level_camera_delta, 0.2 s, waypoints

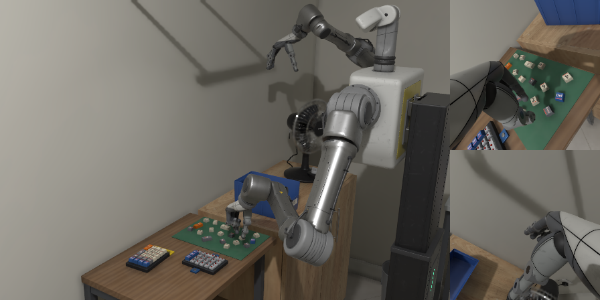R 236 265 1992, 0 100 0, -80 0 60, 104, tips 9 -10 133, 25 112 135, 7 113 135, -11 113 131. L 59 786 1538, 1 100 -4, 55 -4 -83, 11, tips 15 -31 135, 16 -70 135, 7 -47 80, -11 -43 71. Base. Camera 1647, 0 30 95, 100 -1 0

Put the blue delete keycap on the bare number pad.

R500500500500500500500t500500500i500500500m500500500r500500500 L525507511503543499500t500500500i500500500m500500498r500500499 B500500500
